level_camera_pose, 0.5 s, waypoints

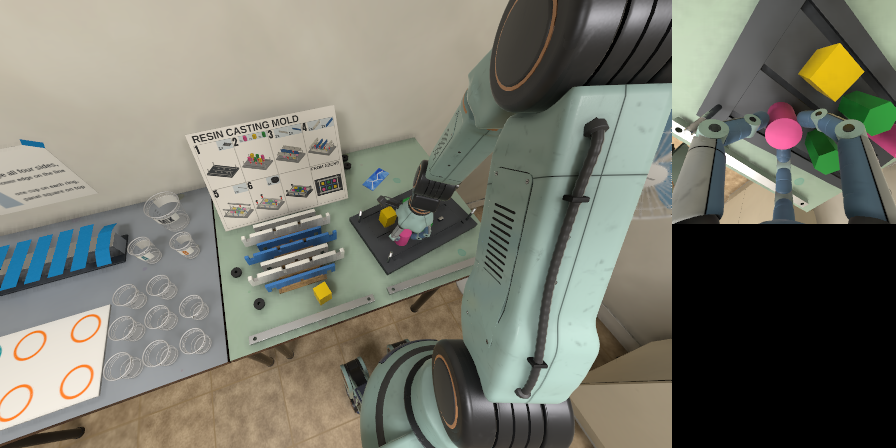R 201 650 394, -1 99 10, 80 -5 60, 38, tips 0 -28 146, 23 12 146, -24 13 146. Base. Camera 1515, 0 84 54, 100 0 0
R550663348499599510580495560038t500500500i500500500m500500500 B500500500

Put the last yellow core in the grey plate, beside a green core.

R550663348499599510580495560048t500495501i505504501m496502500
